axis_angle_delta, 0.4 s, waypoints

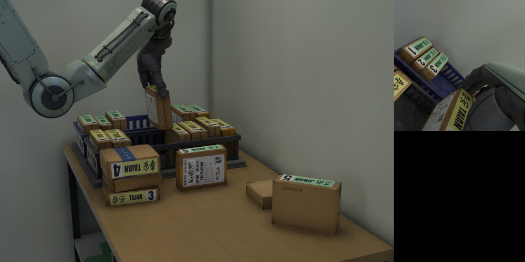R 582 122 227, 17 -2 -98, 13 99 0, 115, tips 20 -14 146, 27 131 145, 5 129 149, -16 126 145. Base. Camera -22 -1221 521, 46 84 -27, 88 -48 -1

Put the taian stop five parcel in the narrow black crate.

position: -0.2 -0.1 -6.2; rotation: 0.67 0.57 0.49 5.8; gripper: 11.0; thumb: -0.2 0.7 0.1; index: -0.1 -0.7 0.2; middle: 0.1 -1.2 0.2
base: 0.0 0.0 0.0
